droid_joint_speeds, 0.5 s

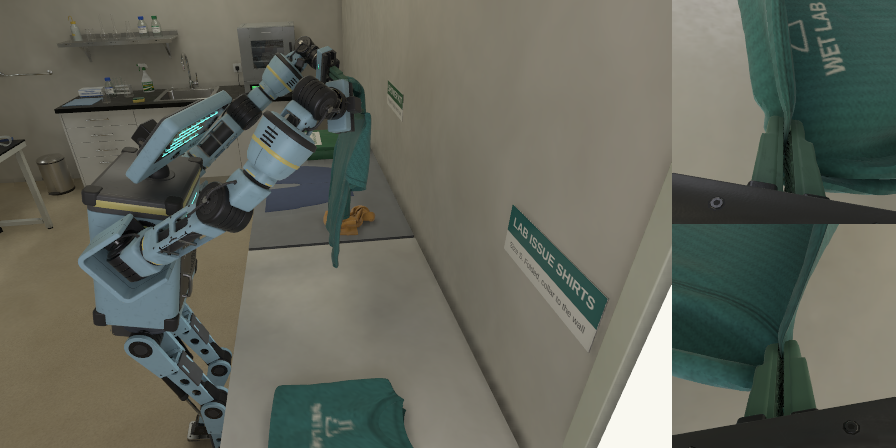R joints 133 21 -58 37 107 -78 50, 620 -156 748, 53 75 -39, 1 45 89, 3. L joints 140 18 -70 10 -58 87 -144, 624 242 749, 53 -76 -37, -7 39 -92, 4. Torso joints 494. Base. Camera 478 -1204 1042, 6 86 -50, 100 -9 -3

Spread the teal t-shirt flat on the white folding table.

[-0.01, 0.04, 0.00, 0.08, 0.00, 0.01, 0.04, 0.96, -0.04, 0.08, 0.00, 0.20, 0.01, -0.05, 0.09, 0.97, 0.000, 0.217, 0.047, -0.003]
